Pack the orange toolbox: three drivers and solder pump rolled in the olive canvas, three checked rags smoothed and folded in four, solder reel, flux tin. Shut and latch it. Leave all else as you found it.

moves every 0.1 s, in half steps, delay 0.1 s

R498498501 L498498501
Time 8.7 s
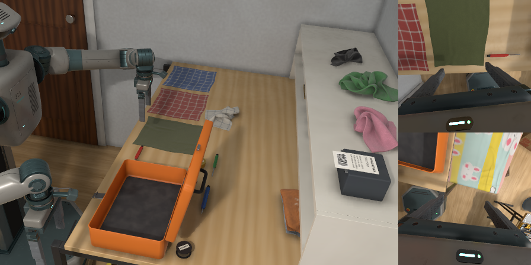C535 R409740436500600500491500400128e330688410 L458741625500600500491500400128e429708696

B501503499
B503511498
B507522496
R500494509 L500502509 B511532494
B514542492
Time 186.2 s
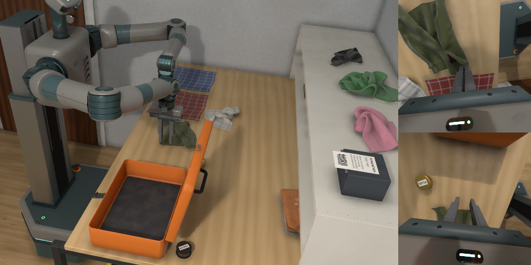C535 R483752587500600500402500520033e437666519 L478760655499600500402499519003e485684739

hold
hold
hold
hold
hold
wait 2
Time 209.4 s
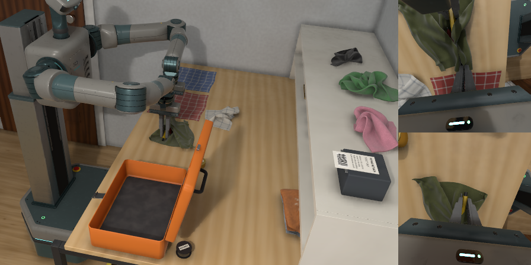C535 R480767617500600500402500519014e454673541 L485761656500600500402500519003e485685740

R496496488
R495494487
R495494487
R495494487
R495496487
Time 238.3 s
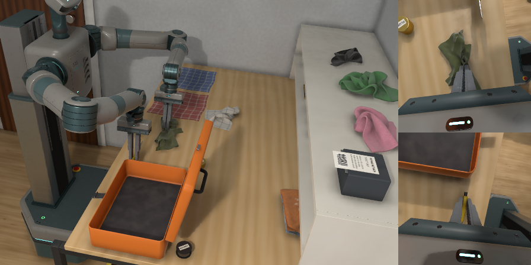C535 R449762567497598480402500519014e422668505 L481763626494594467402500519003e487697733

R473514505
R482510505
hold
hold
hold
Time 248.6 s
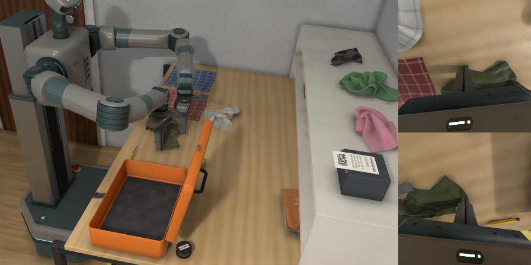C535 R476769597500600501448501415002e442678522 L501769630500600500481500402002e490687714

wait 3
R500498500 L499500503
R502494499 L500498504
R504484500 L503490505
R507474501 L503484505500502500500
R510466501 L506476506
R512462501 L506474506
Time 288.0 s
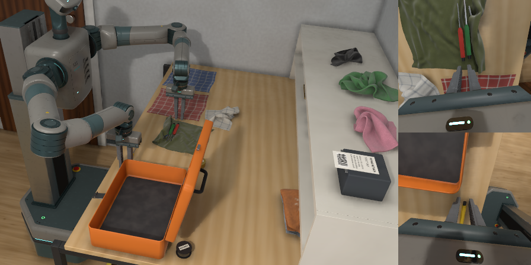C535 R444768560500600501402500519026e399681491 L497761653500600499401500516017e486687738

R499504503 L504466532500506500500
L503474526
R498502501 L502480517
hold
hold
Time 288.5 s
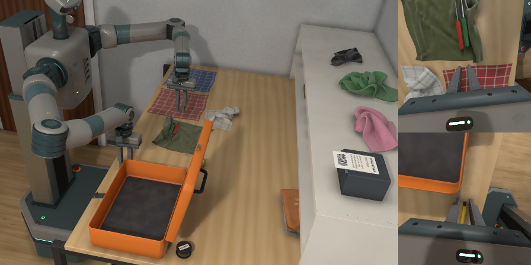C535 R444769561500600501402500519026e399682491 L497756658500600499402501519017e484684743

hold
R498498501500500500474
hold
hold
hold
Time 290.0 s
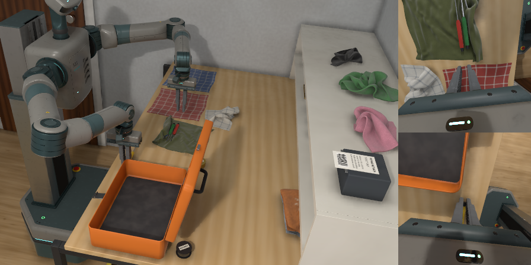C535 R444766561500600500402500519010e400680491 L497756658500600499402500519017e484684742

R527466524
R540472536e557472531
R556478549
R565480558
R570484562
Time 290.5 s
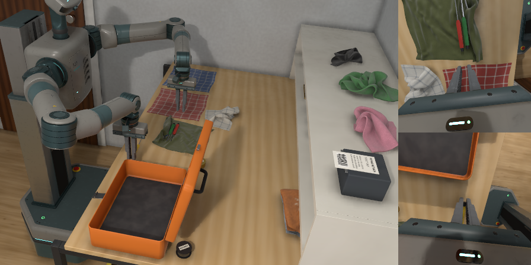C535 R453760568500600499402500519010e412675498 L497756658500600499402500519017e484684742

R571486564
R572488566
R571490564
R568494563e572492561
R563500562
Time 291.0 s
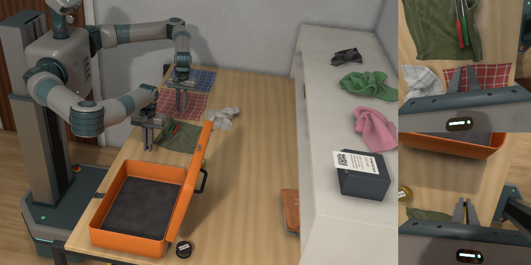C535 R470757583500600499402500519010e430673510 L498756658500600499402500519017e484684742

R558506562
R558508562
R558510562
R557510560
R554510557
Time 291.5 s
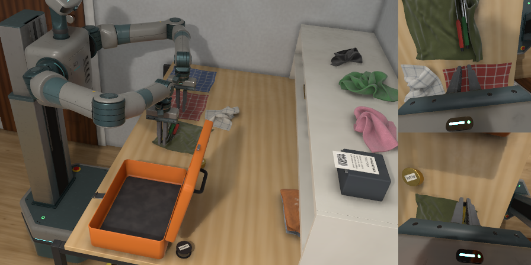C535 R483759596500600499402500519010e443674524 L498756658500600499402500519017e484684742

R549512553
R536514542
R525518530
R514520517e516512521
R507522510e510510515
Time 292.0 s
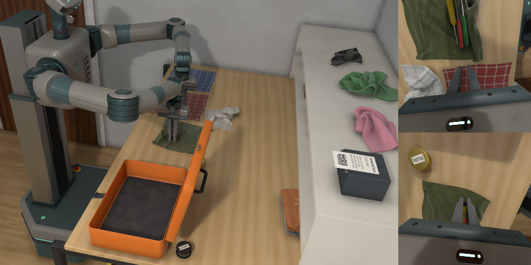C535 R491763605500600499402500519010e450676533 L498756658500600499402500519017e484684743

R503520505 Le501496497
R499518503
R498512501 L498496501
R497512499
R498508501
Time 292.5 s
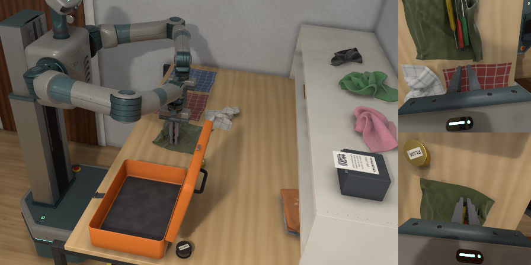C535 R492767605500600499402500519010e451678534 L497756658500600499402500519017e484683743

R498508501
hold
R497504499
hold
hold
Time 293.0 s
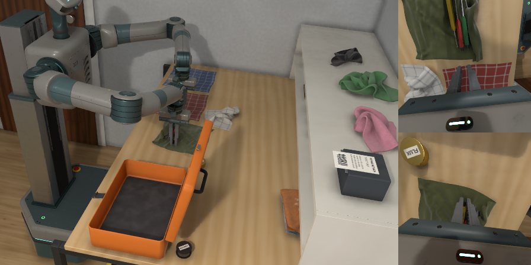C535 R492769605500600499402500519010e451679534 L497756658500600499402500519017e484683743

hold
R498498501500500500515 L497498499500502500507
R498498501500500500512
R498496501
R499496498 L496500500503500501500
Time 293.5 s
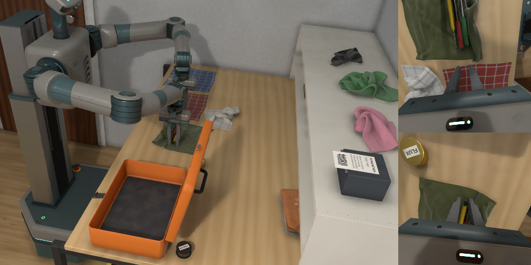C535 R492769605500600499402500519025e451679534 L497756658500600499402500520024e484683743

R498492496 L491500500
R497486495501500502500 L486502499
R494480494 L481502499
R490476494 L476504497
R482474496 L471506497
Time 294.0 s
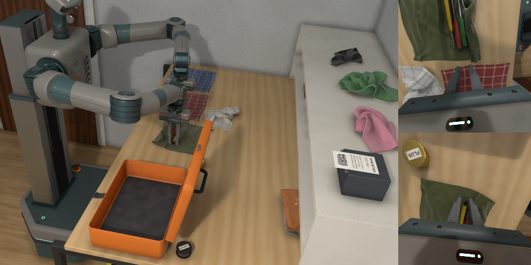C535 R491766604499600500402499519022e450677533 L494757658500600500402500519024e484683742

R474474498 L469508496
R465476503 L469510496
R460480506 L469512496
R456488510 L470512496
R455496513 L473512496
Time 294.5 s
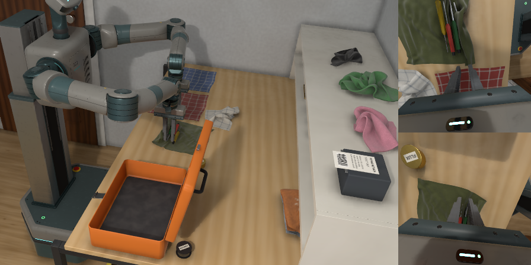C535 R484762605500600500402500519022e448674531 L488759657500600500402500519024e484685741

R456504515 L478510496
R460508515 L480512497
R467512511 L483512498
R475512509 L487514498
R485514506 L493514499
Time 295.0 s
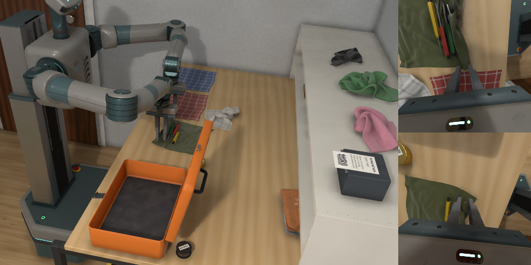C535 R476764608500600500402500519022e448675531 L484763657500600501402500519024e485687741

R493514504 L496514497
R496514502 L497514499
R497514499 L497514499
R497514499 L497514499
R497512499 L497512499
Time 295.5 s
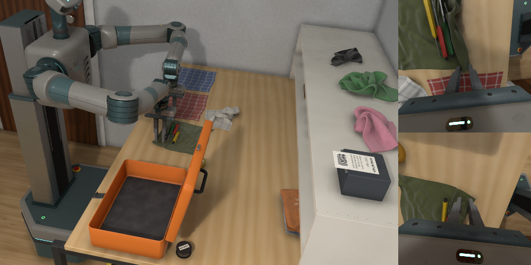C535 R476767608499600500402499519022e449677531 L484766656500600500402500519024e485689740

R498508501 L499510498
R498504501
R498502501 L498502501
hold
hold
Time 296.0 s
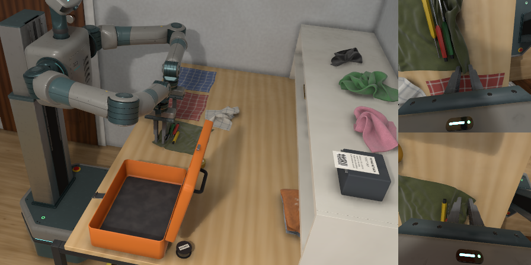C535 R476768608499600500402499519022e449678531 L484767656500600500402500519024e485690740

hold
R498498501502500499479 L498498501500500500476
hold
hold
hold
hold
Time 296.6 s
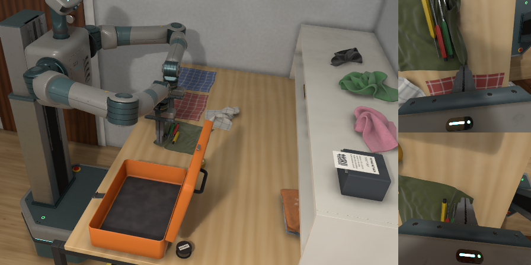C535 R476768608500600501402500519002e449678531 L484767657500600500402500519003e485690740

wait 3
R497498499 L499498498
R497494499 L499494498
R497490499 L497490499
R497484499497500499500 L497484499
R497480499 L497482499
R498476496 L499480498
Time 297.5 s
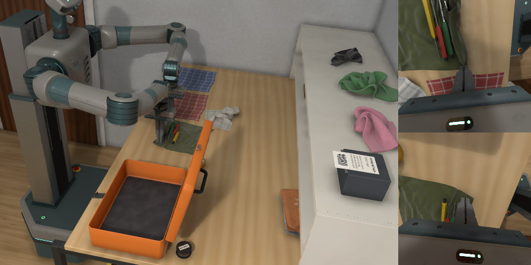C535 R475766608500600500402500519002e448677531 L484765656500600500402500519003e485689740

R498476496 L502478499
R500476496 L502476499
R503474496 L504476498e500480500
R504472495e496480502 L505476497
R504472495 L507476496
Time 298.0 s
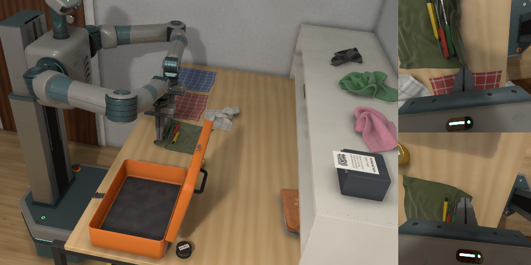C535 R476761607500600499402500519002e447674530 L485761656500600500402500519003e485685740

R504472495 L507476496
R504474495 L505478497
R504476495 L505480497
R503482496 L504484498
R501488497 L502488499
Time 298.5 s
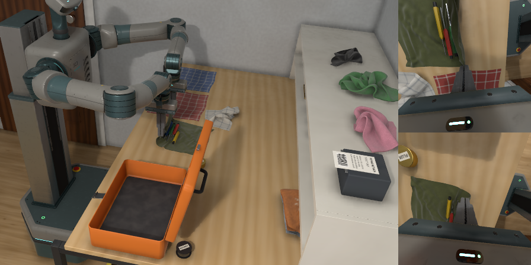C535 R477756606500600499402500519002e446670530 L487757655500600500402500519003e485683739

L500492500
hold
hold
hold
hold
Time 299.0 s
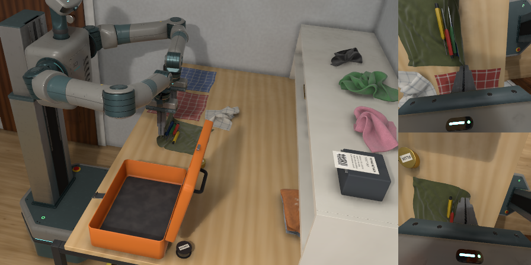C535 R477755606500600499402500519002e446670529 L487756655500600500402500519003e485682739

R500498500 L502498499
R504496498 L504498498
R509494495 L508496498
R513494495 L512494496499500498500
R517492493 L516494496
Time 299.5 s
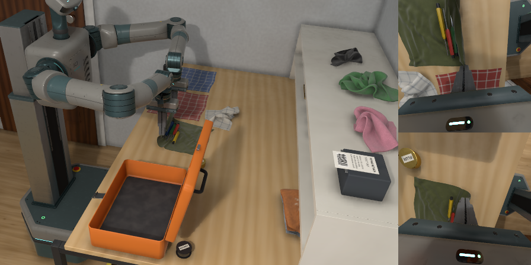C535 R479755605500600499402500519002e446670529 L489755655500600500402500519003e485682739

R521492493 L518494495
R521490493 L520494494
R523492492 L520494494
R523492492 L520494494
R522494490 L520494496
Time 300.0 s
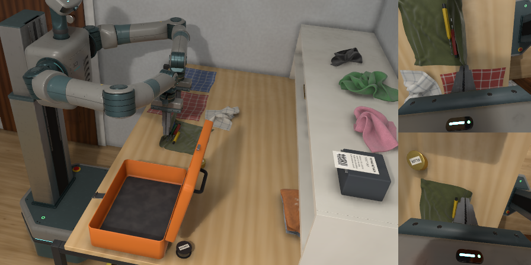C535 R485753604500600499402500519002e446670530 L493755653500600500402500519003e485682738

R523496492502502499500 L520496496
R521500493 L520498496
R521502493 L520502494
R521506493 L520504494
R523506492 L520506494
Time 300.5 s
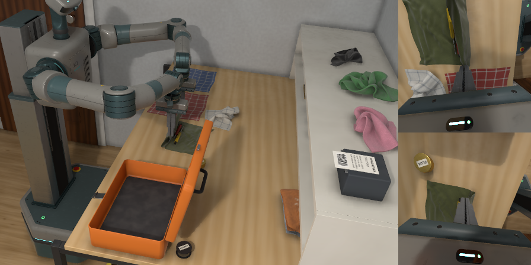C535 R489754602500600500402500520002e447671530 L498755652500600500402500519003e486682736

R523508492 L518506495
R521506493 L518506495499500498500
R521508493 L518506495
R520506494 L518506495
R518506495 L516504496
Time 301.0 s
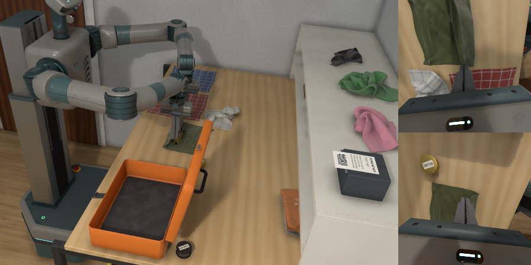C535 R495756600500600500402500520002e448673531 L503757651501600500402501519003e486684735

R513504495 L510502497
R508502498 L506500499
L502500499
R500498500
hold
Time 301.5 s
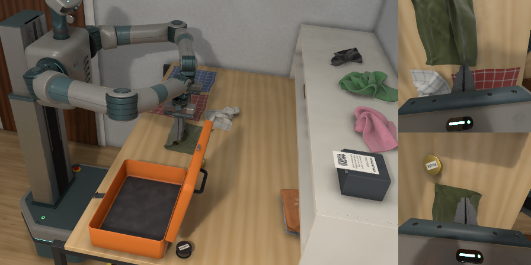C535 R497757600500600500402500520002e448674531 L504757651501600500402501519003e486684734

hold
hold
hold
hold
R498500501 L500498500
R500502500 L500500500
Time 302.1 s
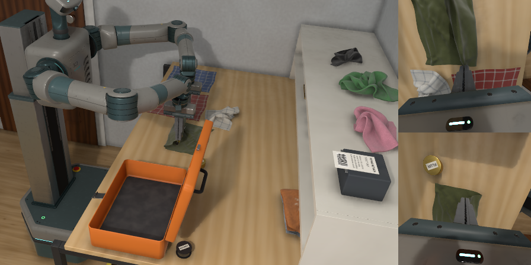C535 R497757600500600500402500520002e448674531 L504757651501600500402501519003e486684734

R500506500 L502504499
R502508499 L504508498
R504512498e506504508 L506510499
R505514497498498501500 L508512498501500502500
R505514497 L508512498
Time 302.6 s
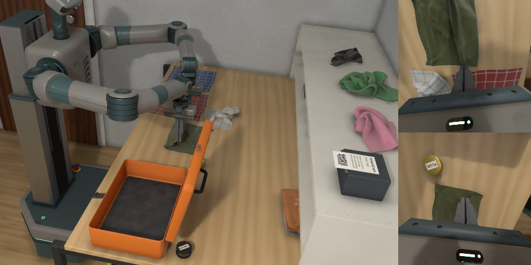C535 R498759599500600500402500519002e449674532 L506759650500600500402500519003e487685733

R504514500 L508512498
R502512499 L504512500
R502512499 L502512499
R499512498 L502512499
R500512500 L502510499
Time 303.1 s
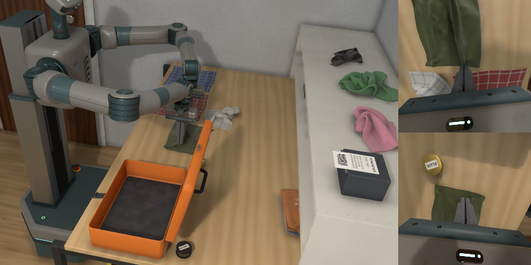C535 R498763599499600500402500519002e450676532 L507763650500600500402500519003e487687732

R500512500 L502510499
R500510500 L500510500
R499508498 L500510500
R499508498 L500508500
R499506498 L500506500
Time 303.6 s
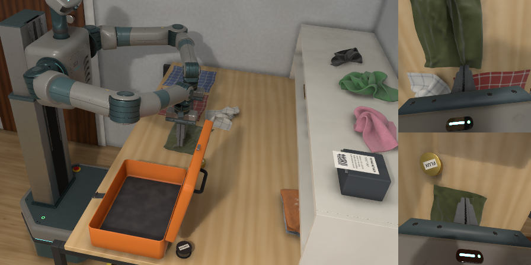C535 R499765599500600500402500519002e450678533 L507765650500600500402500519003e487689732

hold
hold
hold
hold
hold
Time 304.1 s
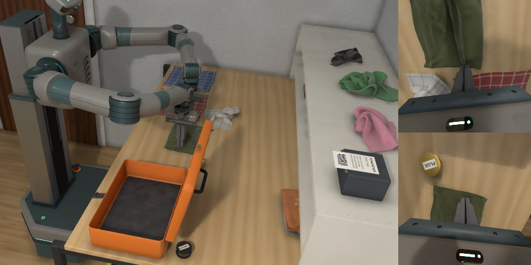C535 R499765599500600500402500519002e450678533 L507765650500600500402500519003e487689732

R498500501500500500515 L497500499500500500514
R498500501500500500512 L497500499500500500511
hold
L498498501
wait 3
R497496499501500497500 L498496501
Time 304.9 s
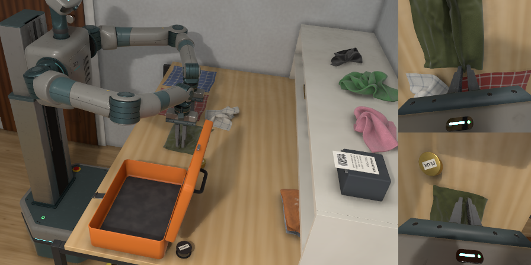C535 R499766599499600500402500519014e450678533 L507766650500600500402500519014e487689732

hold
R499490498 L498490501
R500486500 L498486501499500498500
R502480499 L501480502e499488503
R501476497500498500500e502496504 L501478502e500484500
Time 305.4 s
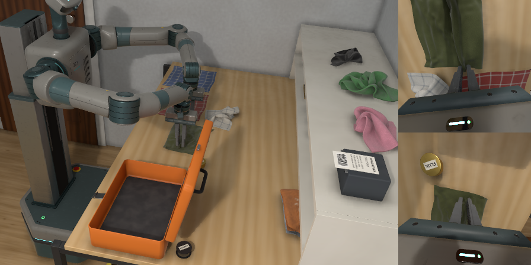C535 R499764599501600500402501519014e449677532 L507764650500600500402500519014e487688733

R503476496500494500500e497490499 L504476500500494500500
R504478495500486500500 L508480498500486500500
R511482494500476500500 L512482493500476500500
R514486492500468500500 L517486493500468500500
R516490491500464500500 L519488490500462500500
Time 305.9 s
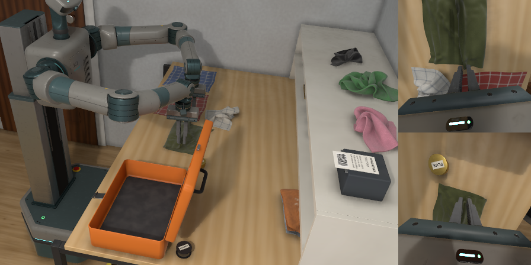C535 R501760598500600500400500507014e449675532 L510760649500600500400500507014e487686731

R516492491500460500500 L522490490500460500500
R518492491500460500500 L521490489500460500500
R518492491500458500500 L521492489500460500500
R518490491500458500500 L521492489500458500500e504492478
R519490492500458500500 L521492489500458500500e504492478
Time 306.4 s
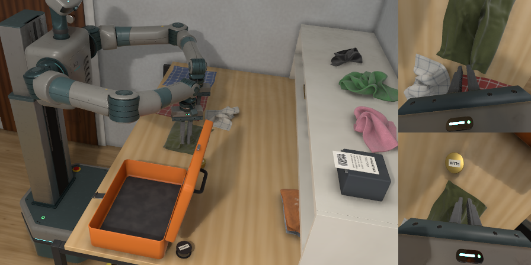C535 R506758595500600500404500473014e449676532 L515758647500600500404500473014e488685728

R517490493499460498500 L523490488499458498500
R519492492499460498500 L521492489500460500500
R518492491499460498500 L522492490500460500500
R518492491500458500500 L522492490500460500500
R519494492500458500500 L521494489499458498500
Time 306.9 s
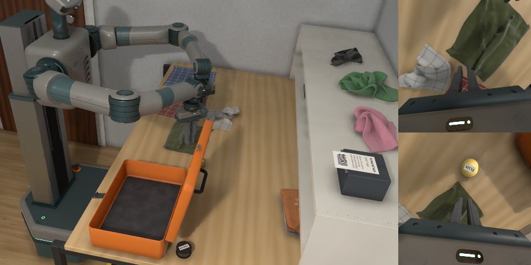C535 R510757594500600500415500447014e450677533 L520757645500600500415500448014e489684724

R518496495500458500500 L522496486499458498500
R520502499499460498500 L521502484500458500500
R520504499499460498500 L523504483500460500500
R521508498500460500500 L523508483500460500500
R521508498500458500500 L523506483499460498500
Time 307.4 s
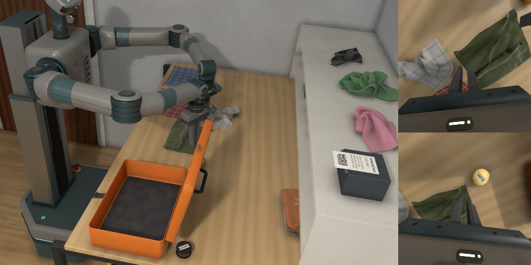C535 R515758593500600501438500422014e452679535 L526758641500600500437499422014e489685718

R521508498500458500500 L523508483499458498500e504504466
R521508500499458498500 L523508483500458500500
R521508500499460498500 L522508481500458500500
R521510500499460498500 L521510484500460500500
R520508499499462498500 L519508485499462498500
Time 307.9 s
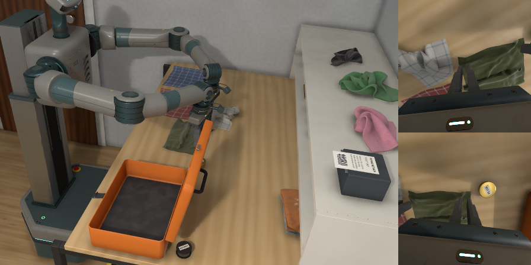C535 R519760593500600500462500407014e454681538 L531760637499600500462499408014e490686712

R518506499500466500500 L517506486499466498500
R512502501500474500500 L513504491499474498500
R507502501500482500500 L510502493500482500500
R503500501
R500500500499496498500
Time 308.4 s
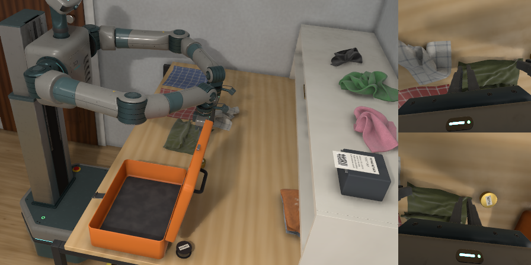C535 R522761592500600500481500402014e455683540 L534761635500600499480499402014e490687708

hold
hold
hold
R498500501500500500512 L498500501500498500512
R498502501 L498504501
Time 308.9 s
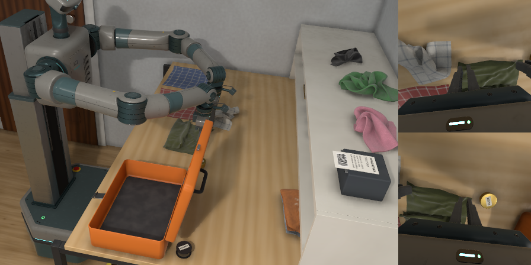C535 R522761592501600500481500402027e455683540 L534761635500600499480499402026e490687708

R498510501 L498510501
R498516501 L499516503501500497500
R497520499 L499520503
R497520499 L499520503
R499516498 L499518503
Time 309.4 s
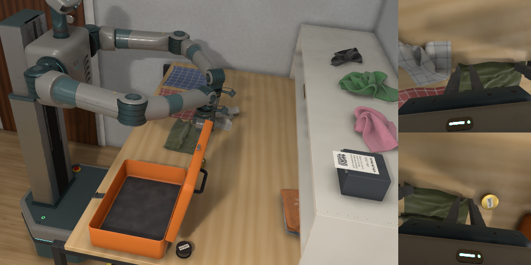C535 R522765592500600500481500402026e455685540 L534765635501600500481500402026e490689708

R500514500 L498516501
R498512501 L498512501
R496510502 L498510501
R496508502 L498508501
R498508501 L498508501
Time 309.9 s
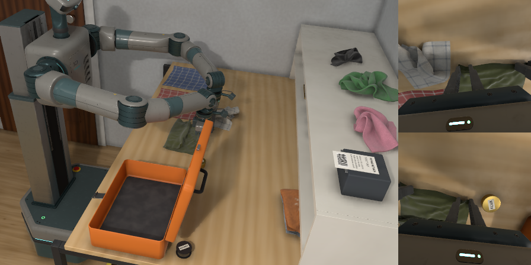C535 R522768592500600500481500402026e455686540 L534768635501600500481500402026e490691708

hold
R498504501 L498502501
hold
hold
hold
hold
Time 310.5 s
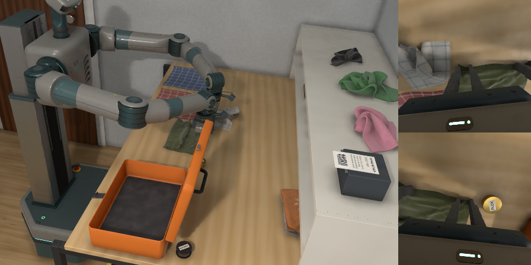C535 R522769592500600500481500402026e455687541 L534769635501600500481500402026e490692708

R497500499 L496500502
R497502499 L496502502
L498504501
R498504501 L498504501
L498504501
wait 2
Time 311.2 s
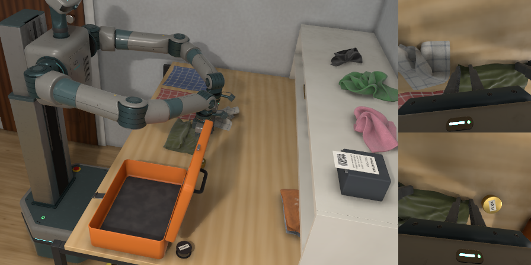C535 R522769592501600500481500402026e455687541 L534769635501600500481500402026e490692708

R498502501499500503490 L498504501500500500490
R498502501499500503490 L498504501500500500490
R498502501500500500492 L498504501500500500492
R497504499500500500492 L498504501500500500492
R498504496 L498504501500500500495
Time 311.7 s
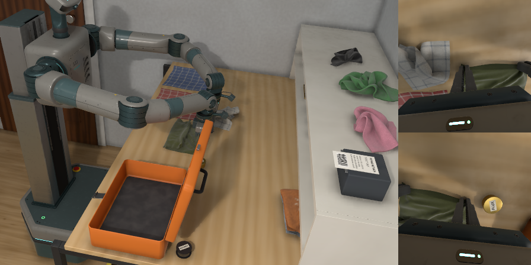C535 R522769593500600500481500402008e455688541 L534769635501600500481500402003e490692708

hold
R499502498
hold
hold
hold
hold
hold
R498504496
hold
hold
R499502498
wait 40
R497502499499500498500
R498504501
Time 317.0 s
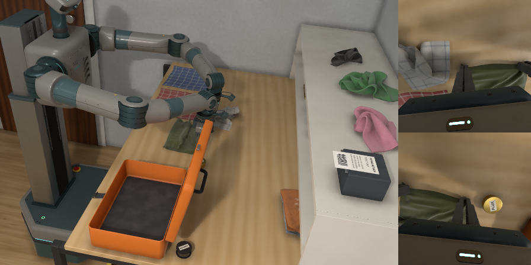C535 R522769593500600500481500402008e456688541 L534769635501600499481500402001e490692708

hold
R499504503
hold
hold
hold
